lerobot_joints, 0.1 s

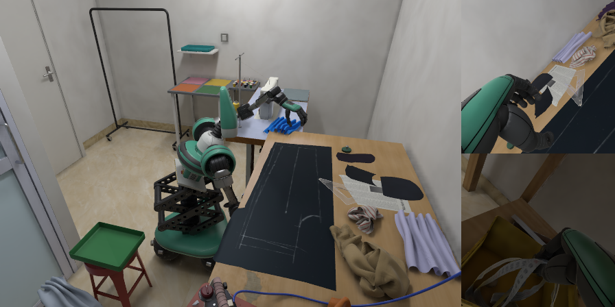R joints 39 21 3 75 11 -41 13, 680 -413 406, 17 -5 -98, 94 -29 18, 0, tips 13 48 124, 21 52 126, 3 46 125, -12 47 121, -28 49 109. L joints 142 -3 -56 62 78 -74 19, 595 -198 1068, 21 -27 -94, -59 73 -34, 57, tips 15 -10 124, 21 -82 126, 4 -83 125, -13 -83 121, -28 -85 109. Torso joints 17. Base. Camera -83 -1517 1731, 19 84 -51, 97 -23 -1
{"right_j1.pos": 39.3, "right_j2.pos": 21.2, "right_j3.pos": 3.5, "right_j4.pos": 75.1, "right_j5.pos": 10.6, "right_j6.pos": -40.9, "right_j7.pos": 13.1, "right_grip.pos": 0, "right_thumb_x.pos": 13.4, "right_thumb_y.pos": 47.8, "right_thumb_z.pos": 123.8, "right_index_x.pos": 21.5, "right_index_y.pos": 51.6, "right_index_z.pos": 126.0, "right_middle_x.pos": 2.6, "right_middle_y.pos": 46.0, "right_middle_z.pos": 125.0, "right_ring_x.pos": -12.2, "right_ring_y.pos": 47.0, "right_ring_z.pos": 121.3, "right_little_x.pos": -27.6, "right_little_y.pos": 48.7, "right_little_z.pos": 109.4, "left_j1.pos": 141.5, "left_j2.pos": -3.2, "left_j3.pos": -56.3, "left_j4.pos": 62.2, "left_j5.pos": 77.5, "left_j6.pos": -74.1, "left_j7.pos": 19.3, "left_grip.pos": 60, "left_thumb_x.pos": 14.9, "left_thumb_y.pos": -10.4, "left_thumb_z.pos": 124.3, "left_index_x.pos": 20.9, "left_index_y.pos": -82.5, "left_index_z.pos": 125.7, "left_middle_x.pos": 3.9, "left_middle_y.pos": -83.0, "left_middle_z.pos": 125.5, "left_ring_x.pos": -12.6, "left_ring_y.pos": -83.4, "left_ring_z.pos": 121.5, "left_little_x.pos": -27.7, "left_little_y.pos": -85.1, "left_little_z.pos": 109.3, "t1.pos": 17.0, "forward.pos": 0.0, "left.pos": 0.0, "turn_left.pos": 0.0}

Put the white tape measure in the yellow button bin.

{"right_j1.pos": 41.8, "right_j2.pos": 21.4, "right_j3.pos": 2.4, "right_j4.pos": 71.2, "right_j5.pos": 12.1, "right_j6.pos": -42.8, "right_j7.pos": 12.0, "right_grip.pos": 0, "right_thumb_x.pos": 18.5, "right_thumb_y.pos": 74.5, "right_thumb_z.pos": 110.6, "right_index_x.pos": 19.1, "right_index_y.pos": 31.8, "right_index_z.pos": 116.8, "right_middle_x.pos": 5.2, "right_middle_y.pos": 38.4, "right_middle_z.pos": 120.6, "right_ring_x.pos": -12.2, "right_ring_y.pos": 47.6, "right_ring_z.pos": 121.4, "right_little_x.pos": -27.5, "right_little_y.pos": 49.5, "right_little_z.pos": 109.3, "left_j1.pos": 141.5, "left_j2.pos": -3.2, "left_j3.pos": -56.3, "left_j4.pos": 62.2, "left_j5.pos": 77.6, "left_j6.pos": -74.1, "left_j7.pos": 19.3, "left_grip.pos": 59, "left_thumb_x.pos": 14.9, "left_thumb_y.pos": -10.5, "left_thumb_z.pos": 124.3, "left_index_x.pos": 21.5, "left_index_y.pos": -83.0, "left_index_z.pos": 125.3, "left_middle_x.pos": 4.0, "left_middle_y.pos": -83.2, "left_middle_z.pos": 125.5, "left_ring_x.pos": -12.5, "left_ring_y.pos": -83.2, "left_ring_z.pos": 121.3, "left_little_x.pos": -27.6, "left_little_y.pos": -85.1, "left_little_z.pos": 109.3, "t1.pos": 17.0, "forward.pos": 0.0, "left.pos": 0.0, "turn_left.pos": 0.0}
